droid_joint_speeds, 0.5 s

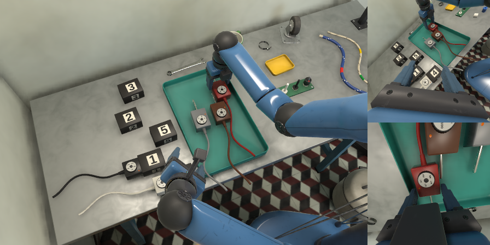R joints 79 24 76 0 -97 -169, 178 -714 41, 0 -4 -100, 100 0 0, 62. L joints -46 54 48 44 -86 78, 438 -382 255, -36 -63 -69, -55 74 -38, 68. Torso joints 703. Camera 555 -101 1033, -17 -44 -88, -93 37 0

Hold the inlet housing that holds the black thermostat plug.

[-0.09, -0.05, 0.35, 0.09, -0.29, 0.41, 0.20, 0.00, 0.00, 0.00, 0.00, 0.00, 0.00, 0.28, 0.000]
